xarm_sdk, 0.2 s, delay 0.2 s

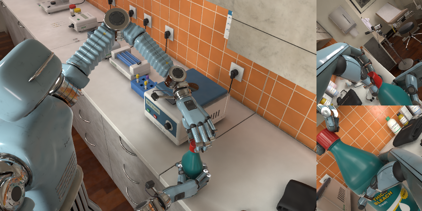R 503 146 129, -17 98 -11, 98 18 1, 69, tips 16 49 128, 24 133 128, 6 135 127, -12 137 122, -27 151 107. L 513 140 263, 11 -17 -98, -52 83 -21, 35, tips 16 -63 127, 24 -114 127, 6 -115 127, -12 -111 123, -27 -114 106. Camera 470 -483 972, -10 75 -66, 99 14 0
right.set_servo_cartesian([502.9, 145.7, 129.0, 175.8, -83.9, 104.3])
right.set_gripper_position(541)
right.move_thumb(16.1, 48.8, 128.2)
right.move_index(24.4, 133.4, 127.7)
right.move_middle(6.3, 134.5, 127.3)
right.move_ring(-11.5, 136.9, 122.3)
right.move_little(-27.3, 151.0, 106.8)
left.set_servo_cartesian([513.4, 140.2, 263.0, -168.1, 0.3, -148.1])
left.set_gripper_position(273)
left.move_thumb(16.0, -63.3, 127.1)
left.move_index(24.5, -114.1, 127.0)
left.move_middle(6.1, -114.8, 127.0)
left.move_ring(-11.6, -111.2, 122.5)
left.move_little(-27.5, -113.8, 105.6)

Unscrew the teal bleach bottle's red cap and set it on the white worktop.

right.set_servo_cartesian([502.8, 145.6, 128.8, 178.4, -84.0, 101.7])
right.set_gripper_position(423)
right.move_thumb(16.4, 65.5, 127.7)
right.move_index(23.6, 116.6, 127.6)
right.move_middle(6.3, 124.6, 126.4)
right.move_ring(-11.5, 131.8, 122.5)
right.move_little(-27.1, 149.8, 107.7)
left.set_servo_cartesian([512.2, 137.5, 264.0, -167.7, -0.2, -122.9])
left.set_gripper_position(127)
left.move_thumb(16.8, -69.5, 126.9)
left.move_index(24.0, -107.7, 126.9)
left.move_middle(6.1, -110.3, 127.0)
left.move_ring(-11.4, -108.2, 122.6)
left.move_little(-27.5, -110.8, 106.1)
